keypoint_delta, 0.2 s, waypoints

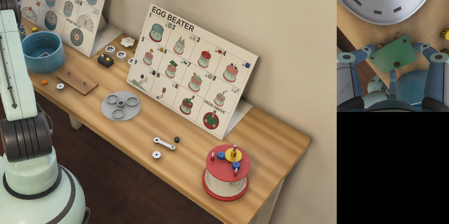R -610 1150 1327, 1 100 0, 100 -1 -1, 90, tips 0 -52 146, 51 29 147, -42 25 147. Base. Camera 1170, 0 76 65, 100 0 0

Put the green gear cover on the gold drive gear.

R500500500516500500484500500t500508500i492495500m510494499 B500500500
